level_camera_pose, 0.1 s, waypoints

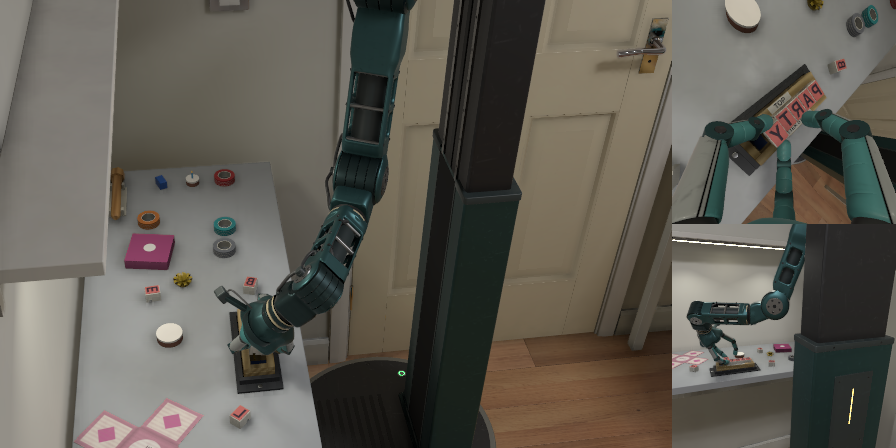R -100 1193 1169, -19 82 54, 84 -15 52, 37, tips 0 -24 152, 28 16 153, -20 12 153. Base. Camera 1258, 2 62 78, 100 -3 0
R475798542481582554584485552037t500500500i500500500m500500500 B500500500

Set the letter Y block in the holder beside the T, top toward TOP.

R474800542493583556581472552023t500505498i501500500m506496497
